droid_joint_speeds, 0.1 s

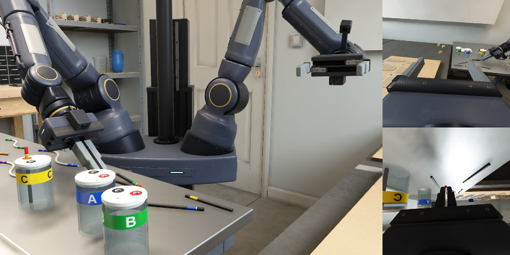R joints 15 31 25 114 34 14 -93, 497 -50 865, 39 63 -67, -86 50 -3, 5. L joints 67 -2 -5 117 73 90 44, 340 409 1042, 87 -47 -10, -48 -88 -4, 110. Torso joints 408. Camera 1102 178 1067, -98 -8 -19, -8 100 0

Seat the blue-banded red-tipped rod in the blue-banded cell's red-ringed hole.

[-1.20, -0.40, -0.99, -0.19, -0.82, 0.25, 0.84, 1.00, 0.00, 0.00, 0.00, 0.00, 0.00, -0.01, 0.00, 0.00, -0.001]
